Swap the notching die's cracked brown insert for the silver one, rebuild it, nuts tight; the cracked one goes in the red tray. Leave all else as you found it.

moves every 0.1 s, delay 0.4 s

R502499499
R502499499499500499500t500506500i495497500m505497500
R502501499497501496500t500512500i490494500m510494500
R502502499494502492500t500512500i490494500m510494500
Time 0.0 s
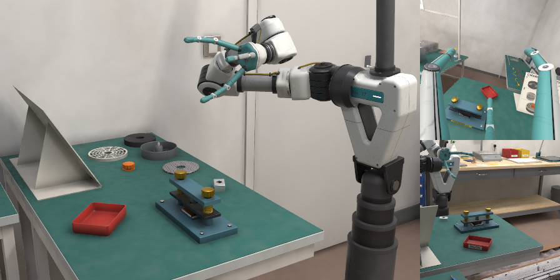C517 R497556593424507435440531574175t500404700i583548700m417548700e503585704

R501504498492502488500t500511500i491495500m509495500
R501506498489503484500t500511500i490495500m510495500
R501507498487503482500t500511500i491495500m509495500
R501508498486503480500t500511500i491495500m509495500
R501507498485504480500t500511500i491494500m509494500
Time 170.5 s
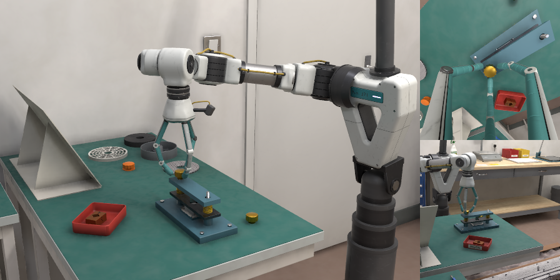C517 R479624577500600500447500415035t500476700i520512699m479512699e500567662

R501499500500530501500t500507498i491495497m507495498
R501499500500541500500t500514495i483491493m515490494
R501499500500554500500t500518494i478488491m520487492
R501499500500564500500
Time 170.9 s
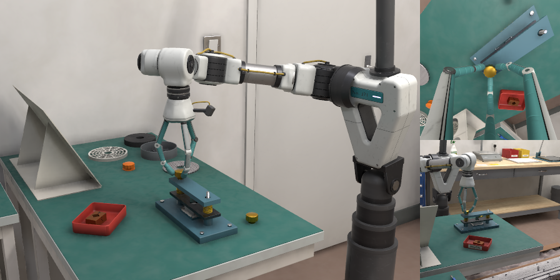C517 R479624577500600500439500421029t500479700i518510700m482511700e500568662

R502498500500570500500i479489492m518487493
R502498500500573500500
R501498500500575500500
R501498500500575500500e501496501
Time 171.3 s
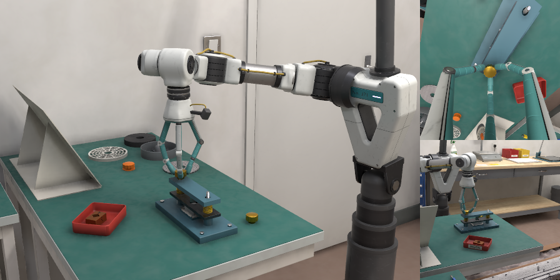C517 R479624577500600500414500449026t500481699i517509699m484511699e500568663

R501498500500575500500
R502498500500575500500
R502498500500575500500i478490492m518486492
R501498500500575500500
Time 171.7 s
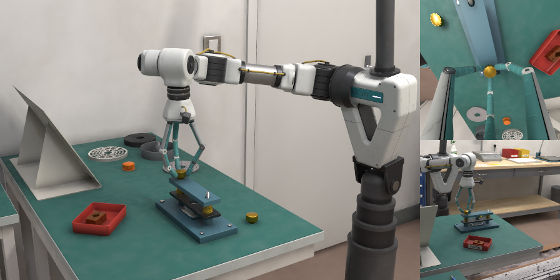C517 R479624577500600500406500534026t500481699i517509699m484510699e500568663

R501498500500575500500
R502498500500575500500
R502498500500575500500t500513496i483491494m515488494
R502498500501575500500t500511497i486493495m512490495
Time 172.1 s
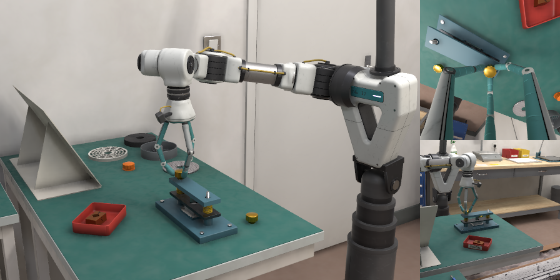C517 R479624577500600500451500587026t500481699i517509699m484510699e500566663

R502498500501575500500
R502498499501575500500
R502498499500575501500
R502498500500575501500e500497499
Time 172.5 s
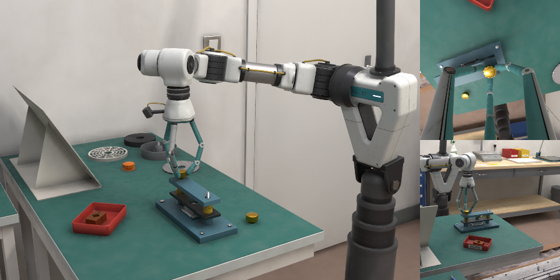C517 R479624577500600500540500592026t500481699i516509699m483510699e500566663

R502498500500575500500
R501498500500576500500
R501499500500576500500
R501499500500575500500
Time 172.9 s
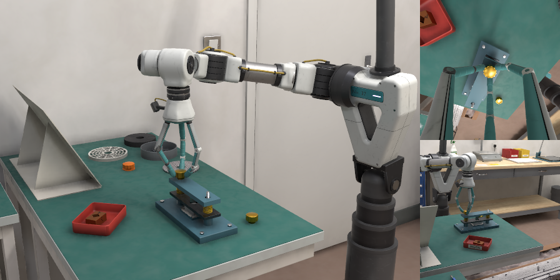C517 R479624577500600500594500533026t500481699i517510699m483510699e501566663

R501499499500575500500i485491494m514490494e501496500
R501498500500575500500
R501498500500575500500
R501498500500572500500t500514496i482491494m515488494
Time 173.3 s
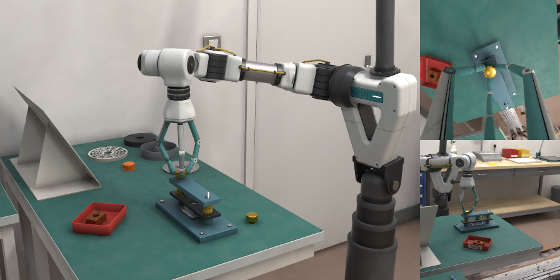C517 R479624577500600500588500453026t500481699i516510699m483510699e501565663

R501498500500553500500
hold
Ri481490493m516488494
hold
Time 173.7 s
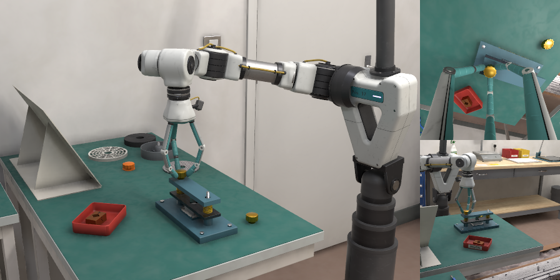C517 R479624577500600500527500404026t500481699i517509699m484510699e501563663

hold
Rt500515495i480490492m516487493
R502498500500499500500t500508498i490495497m508493497
R502498500500496500500t500500501i500500501m500500501
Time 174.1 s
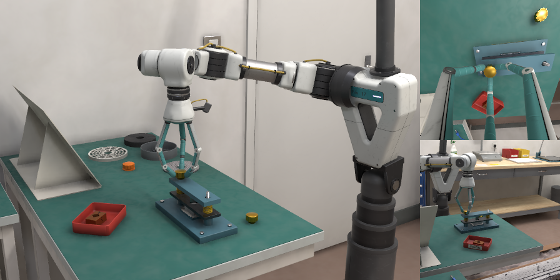C517 R479624577500600500491500400026t500481699i517509699m484510699e501563663

R502498500500488500500t500499500i501500500m499501500
R502499500500478500500t500499500i501501500m499501500
R502499500500464500500t500498499i502501499m499501499
R501499500500449501500t500497499m498501499
R501499500500438501500t500495500i504502500m496502500
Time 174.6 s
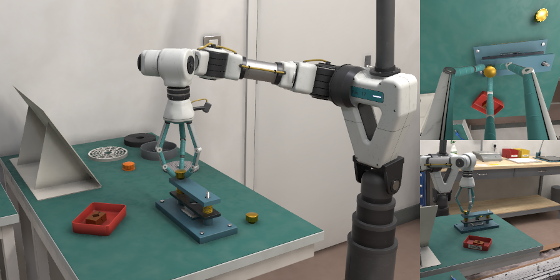C517 R479624577500600500493500400028t500480700i518510700m482511700e501563663

R501499500500432501500
R502499499500429500500
R502498499500428500500
R502498499500427500500
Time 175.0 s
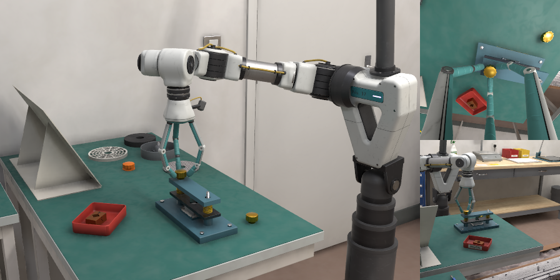C517 R479624577500600500533500406033t500477699i520511699m480512699e501563663

R502499500500427500500
R502499500500427500500
R502499500500428501500
R501498500500428501500e500500500
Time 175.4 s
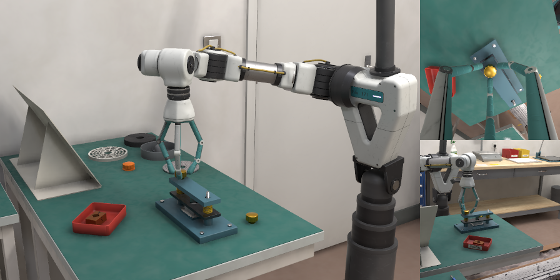C517 R479624577500600500585500447040t500474699i523513700m477513699e501565663

R502499500500428501500
R501498500500427500500
R502499500500427500500
R501499500500427500500
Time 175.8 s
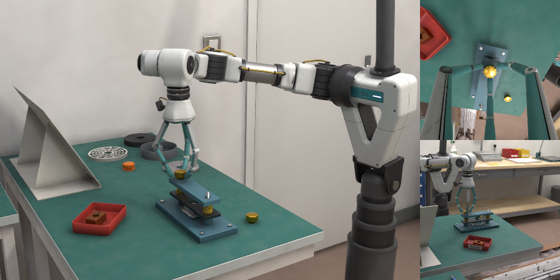C517 R479624577500600500595500533040t500474699i523513700m477513699e500566663

R502499500500428500500
R501498500500428500500
R502498500500428500500
R501499499500427500500
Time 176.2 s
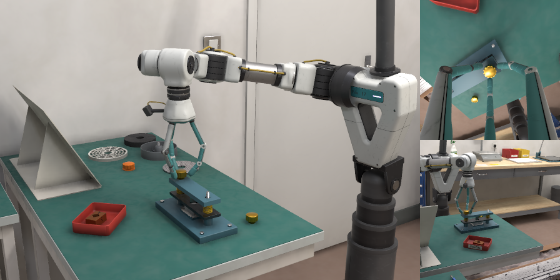C517 R479624577500600500543500590040t500474699i523513700m477513699e500566663

R502499500500427500500
R502499500500427500500
R502499500500428500500
R501499500500428500500e500500500
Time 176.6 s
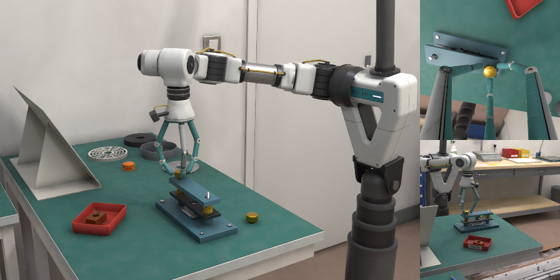C517 R479624577500600500466500594040t500474699i523513700m477513699e500567663

R501499500500428500500
R501498500500427500500
R502498500500427500500
R502499500500427500500
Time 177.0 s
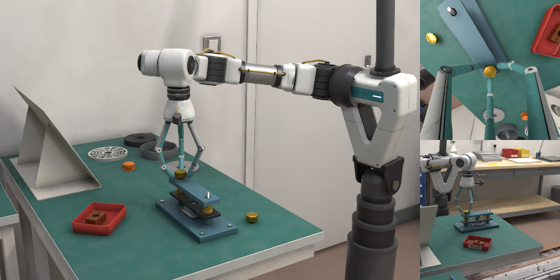C517 R479624577500600500414500550040t500474699i523513700m477513699e500568662

R502499500500428500500
R502499500500439500500
R501498499500460500500
hold
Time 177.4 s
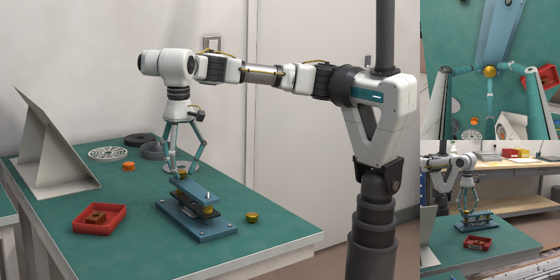C517 R479624577500600500407500464040t500474699i523513700m477513699e500567662

hold
R502499500
hold
hold
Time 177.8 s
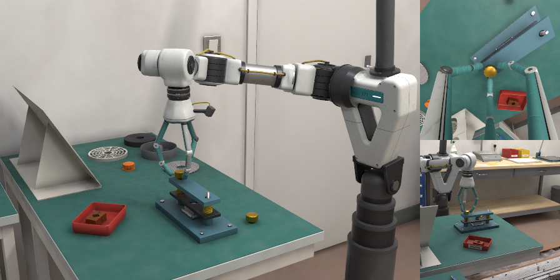C517 R479624577500600500444500417040t500474699i523513700m477513699e500568662

R501499500500501500500t500503500i497499500m502499500
R501499500500503500500t500505500i495498500m504497500
R501498500500505500500t500505500
R502498500500508500500t500505500i496497500m504498500
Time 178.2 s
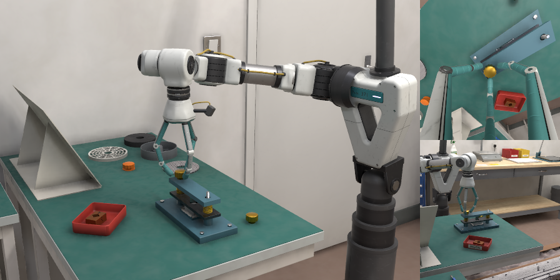C517 R479624577500600500447500415040t500474699i523513700m477513699e500568662

R502498500500513500500t500505500i496497500m504498500
R502499499500520501500t500501500i500499500m504498500
R501499499500530501500t500503499i495498498m503498499
R502499499500541500500t500509497i486494495m511493496
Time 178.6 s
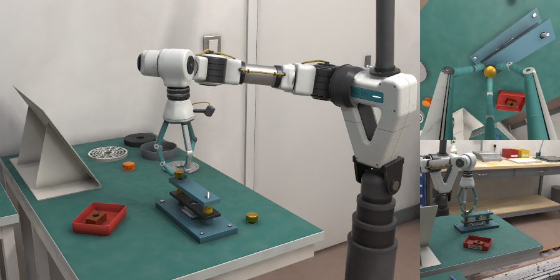C517 R479624577500600500445500416031t500478699i519511700m481511699e500568662

R502499500500554500500t500513495i483492494m514490494
R502499500500564500500t500513496i484493495e500499500
R501498500500570500500
R501498500500573500500t500511497
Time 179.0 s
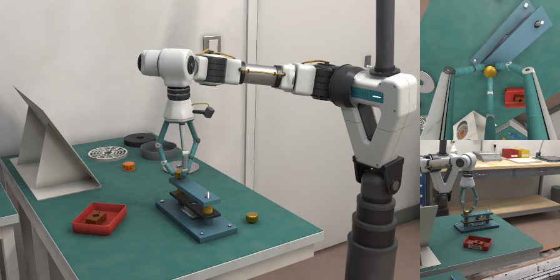C517 R479624577500600500426500432028t500480700i518509700m483511700e500568662

R501498500500575500500m513490495
R501498500500575500500
R502498500500575501500
R502498500500575501500
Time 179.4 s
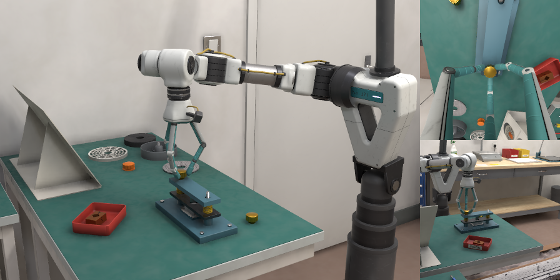C517 R479624577500600500400500494026t500481699i517510699m484510699e500568662

R502498500500575501500e500497499
R501498500500575500500
R501498500500575500500
R501498500500576500500
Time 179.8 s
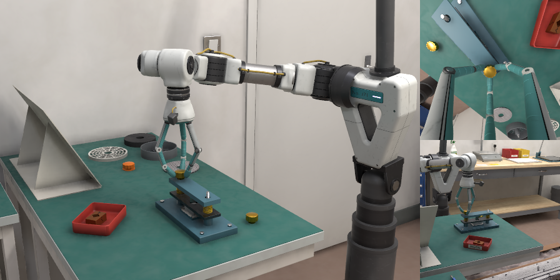C517 R479624577500600500427500568026t500481699i517509699m483510699e500567662

R502498500500576500500
R502498500500575500500
R502498500500575500500
R502498500500575500500e501495501
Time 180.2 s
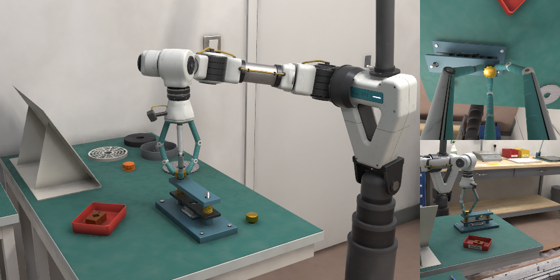C517 R479624577500600500500500600026t500481699i517510699m483510699e500567663

R502498500500575500500
R502498500500575500500
R502499500500575500500
R501499500500575500500
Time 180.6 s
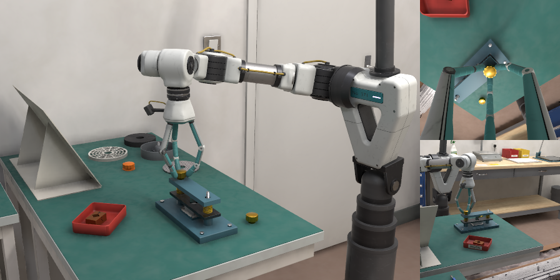C517 R479624577500600500566500575026t500481699i517510699m483510699e500566663

R501498500500575500500
R501498500500575500500
R502498500500575500500
R502498500500576500500
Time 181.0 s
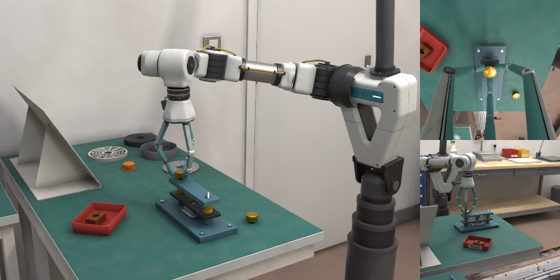C517 R479624577500600500600500492026t500481699i517510699m483510699e501565663

R502498499500576500500
R501498499500572500500
R501498499500552500500
R501498500500530500500
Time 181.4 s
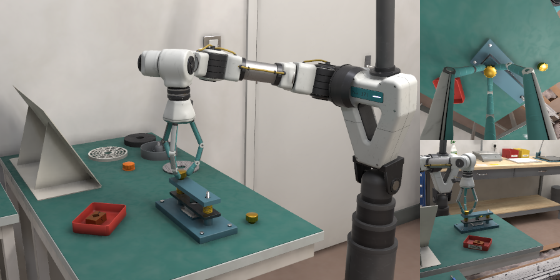C517 R479624577500600500570500429026t500481699i517510699m483510699e501564663

hold
hold
hold
hold
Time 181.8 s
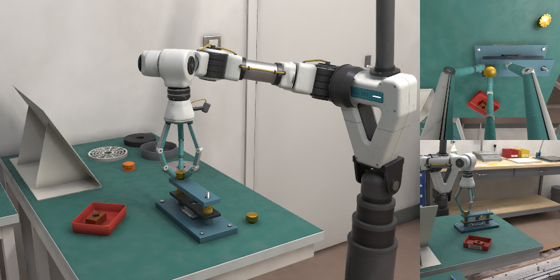C517 R479624577500600500497500400026t500481699i517509699m483510699e501564663

R502498500500497500500t500506499i492496498m507495498
R502498500500493500500t500499500i499500500m500500501
R502499500500483500500i501500500m499500500
R501499500500472500500t500499500i501501500m499501500
R501499500500456500500t500498500i502501500m499501499
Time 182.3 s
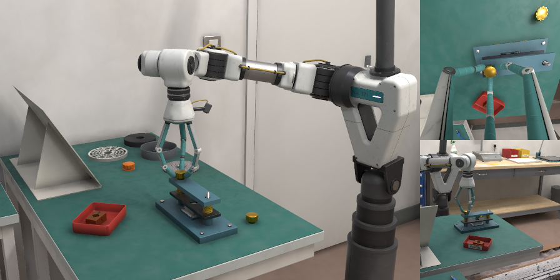C517 R479624577500600500490500400026t500481699i517510699m483510699e501564663

R501499499500443500500t500497500i502501500m498502500
R502499499500434501500t500495500i505502500m497502500e500500499
R502499499500430501500t500497500i503501500m497502500
R502498500500429501500t500498500
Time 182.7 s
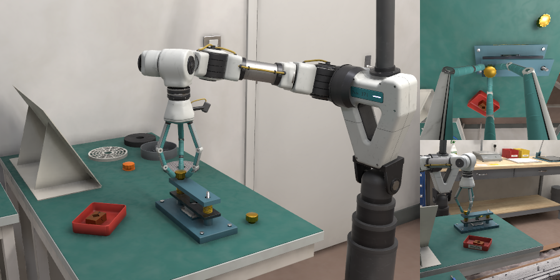C517 R479624577500600500505500400030t500479699i518511700m481510700e501564663

R502498500500428500500
R502499500501428500500
R502499500500428500500
R502499500500428500500
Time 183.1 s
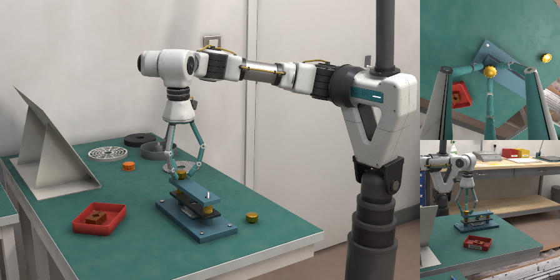C517 R479624577500600500565500424039t500474699i523513700m479512700e501564663

R501499500500428500500
R501499500500428501500
R501498500500428501500
R502498500500428501500
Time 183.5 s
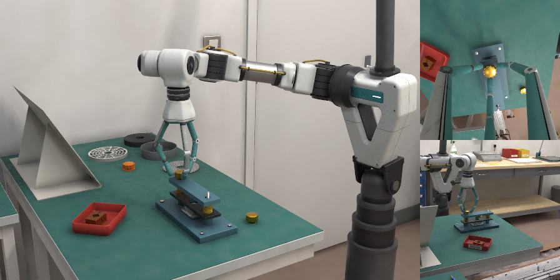C517 R479624577500600500600500492040t500474699i523513700m478513699e501565663

R502498500500428500500
R502499500500428500500
R501499499500428500500
R501499500500428500500e500500500
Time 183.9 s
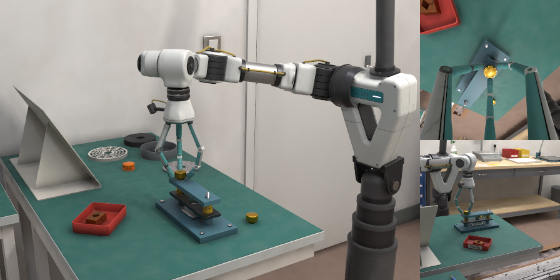C517 R479624577500600500582500557040t500474699i523513700m478513699e500566663

R501499500500428500500
R502499500500428500500
R502498500500428500500
R502498500500428500500
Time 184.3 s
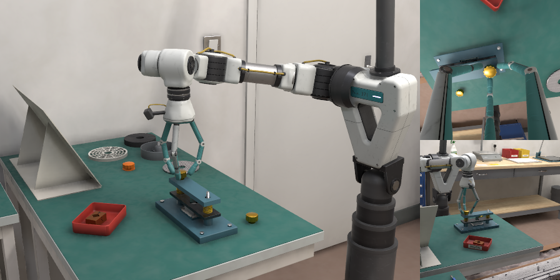C517 R479624577500600500507500600040t500474699i523513700m478513699e500567663

R501498500500428500500
R501499500500428500500
R502499500500428500500
R502499500500428500500
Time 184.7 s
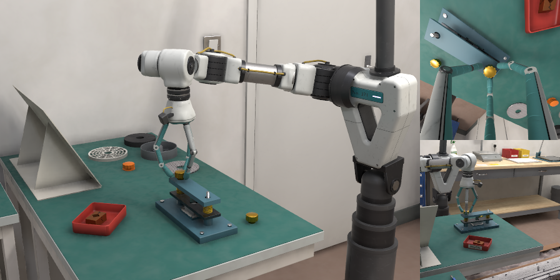C517 R479624577500600500442500582040t500474699i523513700m478513699e500567663

R502499500500431500500
R502499500500450500500
R501499499500471500500
hold
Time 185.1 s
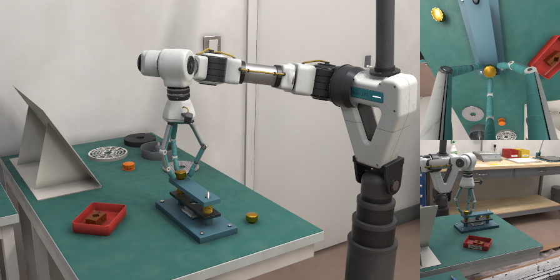C517 R479624577500600500401500516040t500474699i523513700m478513699e500568662

hold
R502498500
hold
Rt500505500i495497499m504497500
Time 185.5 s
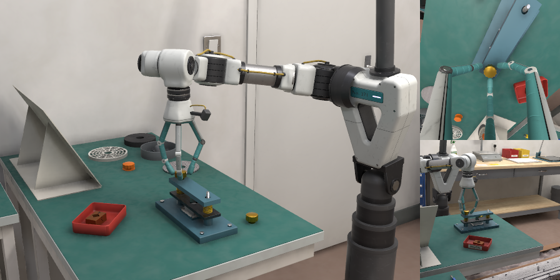C517 R479624577500600500413500451040t500474699i523513700m478513699e500568662

R501498500500502500500
R501499500500504500500t500505500i495497500m504498500
R501499500500506500500t500505500i496498500m504498500
R502499500500510500500t500501500i500501500m504498500
R502499500500516500500i499500500m501500500
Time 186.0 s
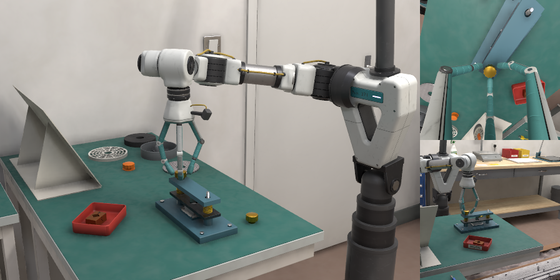C517 R479624577500600500416500446038t500475699i522512700m478513699e500568662

R502499500500529500500t500507498i489494497m509494497
R502499499500545501500t500514496i481489494m515490494e500498499
R502499499500559501500t500514495i481490493m516489493
R502498500500568500500
